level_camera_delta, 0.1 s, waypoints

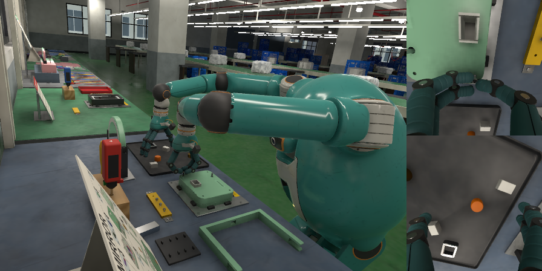R -145 429 1071, -1 100 1, -61 0 -79, 126, tips 0 -81 142, 12 79 143, -12 79 143. L -31 432 870, -1 100 0, -86 -1 -50, 1, tips 0 11 129, 12 -9 130, -12 -7 129. Base. Camera 483, 3 31 95, 100 -9 0

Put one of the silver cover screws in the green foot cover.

R500500500500500500500t500500500i500500500m500500500 L500501500500500500499t500498499i500503499m500500500 B500500500
